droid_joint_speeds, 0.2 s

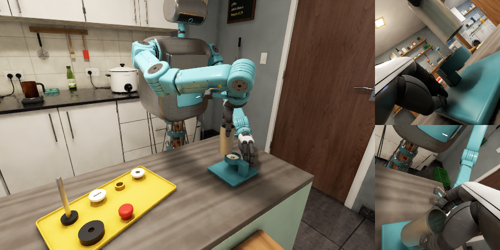R joints 76 24 -53 50 95 -109 -101, 523 -202 184, 0 1 -100, -62 79 1, 42, tips 16 16 124, 24 73 125, 6 74 125. L joints 41 1 -58 59 14 -5 18, 570 -117 30, 44 -44 -78, -56 55 -62, 0, tips 15 -43 123, 22 -51 126, 4 -50 125. Torso joints 348. Base. Camera 868 -727 437, -67 64 -36, 69 73 1

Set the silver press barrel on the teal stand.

[0.35, -0.63, -0.28, -0.93, -0.17, -0.21, -0.85, 0.71, 0.000, 0.000, 0.000, 0.000, 0.000, 0.000, 0.000, 0.000, 0.000, -0.01, -0.03, 0.00, -0.08, -0.01, 0.05, -0.01, 1.00, 0.005, -0.053, -0.023, -0.006, 0.033, -0.016, 0.002, 0.019, -0.009, -0.001, 0.000, 0.000, 0.00]
